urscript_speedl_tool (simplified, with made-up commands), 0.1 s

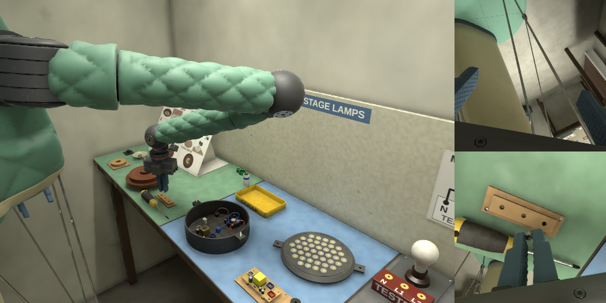R -252 614 1053, 0 100 0, 96 0 -28, 8. L -745 686 1053, 48 74 -47, 86 -50 9, 110. Base. Camera 679, -1 41 91, 100 2 0

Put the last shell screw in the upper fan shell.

right: speedl(in_tool([0.099, -0.174, -0.061, 0.00, 0.01, -0.56]), a=5)
right: rq_move(239)
left: speedl(in_tool([0.004, -0.003, -0.002, 0.00, 0.00, 0.00]), a=5)
left: rq_move(0)
set_base([0.000, 0.000, 0.00])
